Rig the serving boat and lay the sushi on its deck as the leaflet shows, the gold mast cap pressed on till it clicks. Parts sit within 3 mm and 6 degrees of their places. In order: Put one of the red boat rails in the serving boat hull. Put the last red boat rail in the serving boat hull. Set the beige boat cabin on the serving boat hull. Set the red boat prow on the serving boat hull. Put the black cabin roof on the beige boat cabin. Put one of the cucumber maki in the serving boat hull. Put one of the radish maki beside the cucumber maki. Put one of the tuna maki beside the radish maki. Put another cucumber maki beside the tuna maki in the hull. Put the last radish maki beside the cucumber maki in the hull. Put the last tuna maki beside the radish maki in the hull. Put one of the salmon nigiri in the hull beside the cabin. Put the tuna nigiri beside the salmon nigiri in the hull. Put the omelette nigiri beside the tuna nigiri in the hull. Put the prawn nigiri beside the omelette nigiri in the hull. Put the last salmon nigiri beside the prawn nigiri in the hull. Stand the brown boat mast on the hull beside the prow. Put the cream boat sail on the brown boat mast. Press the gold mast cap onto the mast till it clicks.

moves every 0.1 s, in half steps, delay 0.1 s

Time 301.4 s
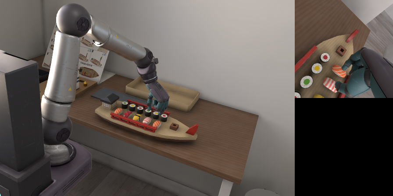C526 R524642520482598506593519470018t515524625i515570626m506543574r490541566l479539560e453545463

R396460599498450494500
R393462601500450494500
R392462599500450494500
R388460595500450494500
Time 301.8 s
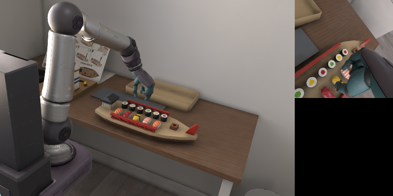C526 R508635536485599500599515495018t515524625i515570626m506543574r490541566l479539560e449545462

R384460589500450494500
R378460581502450494500
R373460572502450494500
R369460564502450494500
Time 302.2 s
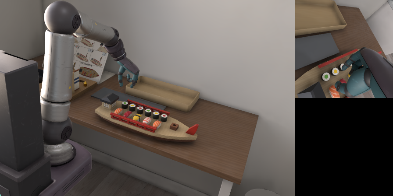C526 R490630549489599497597511521018t515524625i515570626m506543574r490541566l479539560e447544462

R365460556502450494500
R362460546502450494500
R360460538504450496500
R357460528504452496500
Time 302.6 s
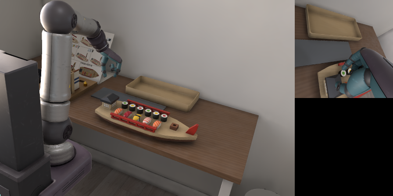C526 R469624558494600495588508546018t515524625i515570626m506543574r490541566l479539560e445544460

R355460520504452496500
R353460512504450496500
R354462508504450496500
R354462504506450496500
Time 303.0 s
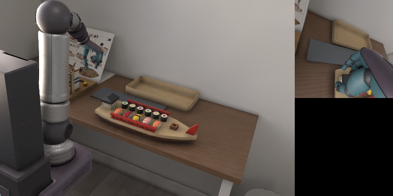C526 R447618562497600496573505568018t515524625i515570626m506543574r490541566l479539560e443544457

R354464502506450496500
R358472502506452496500
R366484502504456498500
R394504501504466498500
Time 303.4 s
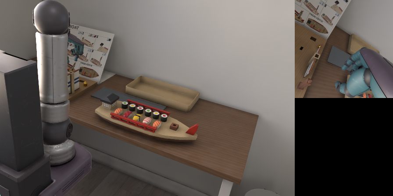C526 R425613562500600499553501585018t515524625i515570626m506543574r490541566l479539560e442544456

R426518499502476500500
R460520498
hold
hold
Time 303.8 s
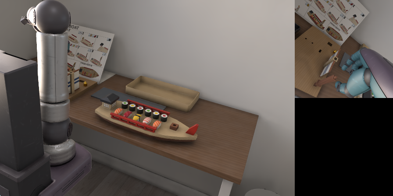C526 R413615563501600500542500591018t515524625i515570626m506543574r490541566l479539560e442544459

hold
hold
R502518498t500501500i500498500
R502536498t500505499i500495499m500500499r500500499l500500499
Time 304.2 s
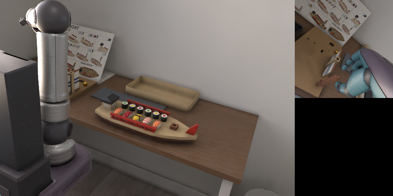C526 R412616563501600500542500591017t515524625i515570626m506543574r490541566l479539560e442544459

R502548498t500501500i500499500m500500501r500499500l500500499
R500546498t500505499i500495499m500500499r500500499
R502532496t500499500i500500501m500500501r500500501l500500501
Rl500500501
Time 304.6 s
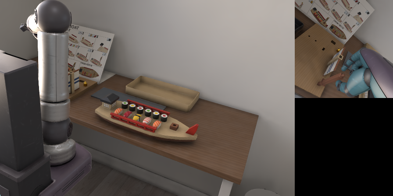C526 R412623563501600500542500591012t515528624i515566625m506543573r490540565l479539559e442544461

R502506496i500501500
hold
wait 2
Rt500504500i500496500
hold
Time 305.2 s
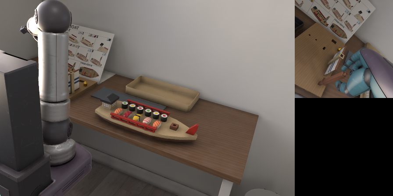C526 R413624563501600500542500591014t515526624i515567625m506543574r490540566l478539560e442544461

Rt500504500i500496500
Rt500504500i500495500
hold
Rt500503500i501495500
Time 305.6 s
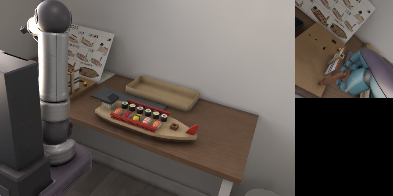C526 R413624563501600500542500591006t515531624i515562625m506543574r490540566l478539560e442544461

Rt500503500i501495500
Rt500503500i501495500
Rt500499500i500498500
Rt500504499i500496498m500500499r500500499l500500499
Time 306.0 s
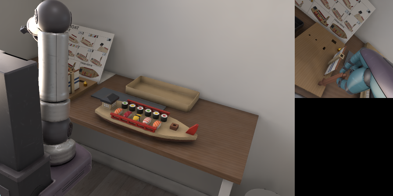C526 R413623563501600500542500591002t515533624i516557626m506543574r490540566l478539560e442544461

Rt501509498i501492497m500500497r500500497l501500497
Rt501512496i502490496
R500496498m500500497r500500497
R500484498t501511496i502489496m500500497r500500497l501500497
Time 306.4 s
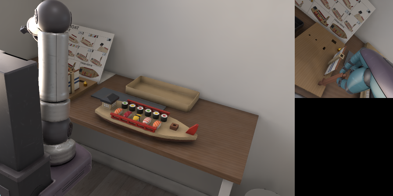C526 R413624563501600500542500591001t515534624i516556625m506543572r490540563l479539557e442544461

R502468498t501511497m500500497
R504448498m500500497r500500497
R512432499m500500497r500500497l500500498
R536420504
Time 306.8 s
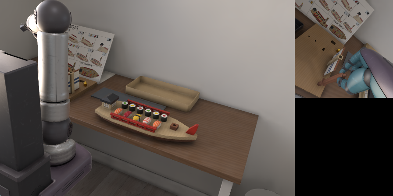C526 R413619563501600500542500591001t515534624i517556625m506543568r490540560l479539555e442544459

R568416509m500500497r500501497l500500498
R602426513
R627444516
R641464518m500501498r499501499l500501499
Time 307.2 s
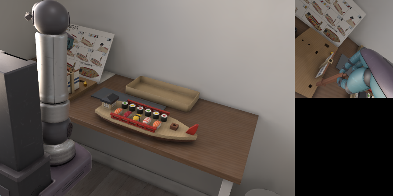C526 R423607564501600500542500591001t515534624i517556625m506544565r490541557l479539553e442544454

R647478519
R649488519
R649492517m500501499r500501499l500501499
R651494515
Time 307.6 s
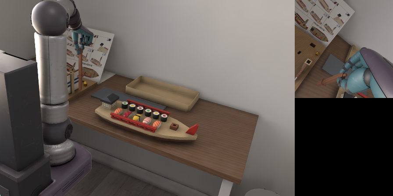C526 R445604568500600500541500591001t515534624i517556625m506545563r490542557l478540552e443544454

R652496511
R652496503502502500500
R650496493
R649496481
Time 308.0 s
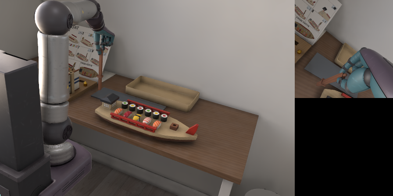C526 R468603570500600500542500591002t515534624i517556625m506545563r490542556l478541551e445544457

R647496470
R644494458
R643496446
R637496434
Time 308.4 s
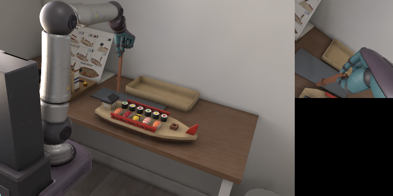C526 R490603566500600500542500591002t515534624i517556625m506545563r490542556l478541551e447544458

R631496424
R624496411
R616496403
R611496395500502500500
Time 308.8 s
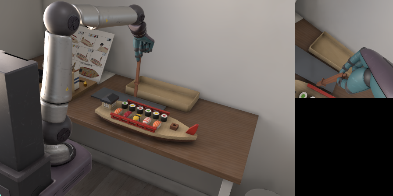C526 R511602555500600500542500591002t515534624i517556625m506545563r490542556l478541551e449544458

R603496390
R601496386
R599496384t502511497i501490497r500501500l500501500
R597496384e526502493
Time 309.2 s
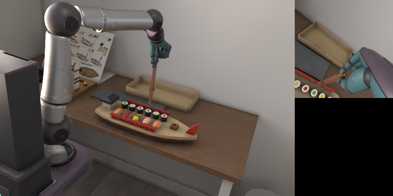C526 R527602539500600500543500590002t515534624i517556625m506545563r490542556l478541551e450544456

R597500384
R593508388
R587518398
R566528421
